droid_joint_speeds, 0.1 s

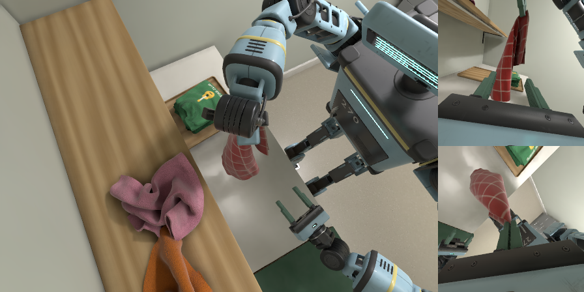R joints 150 5 -122 62 -35 115 71, 465 -100 456, -41 -21 -89, -33 -87 36, 2. L joints 90 65 -99 119 -151 -29 37, 422 105 266, 22 -97 8, -97 -22 1, 61. Torso joints 451. Base. Camera 670 116 1044, -15 -31 -94, -91 42 0

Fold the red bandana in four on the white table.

[-0.01, 0.16, -0.04, 0.00, 0.28, -0.14, 0.51, 1.00, 0.17, 0.01, -0.08, 0.02, -0.10, 0.04, 0.17, 0.45, 0.000, 0.000, 0.000, 0.00]
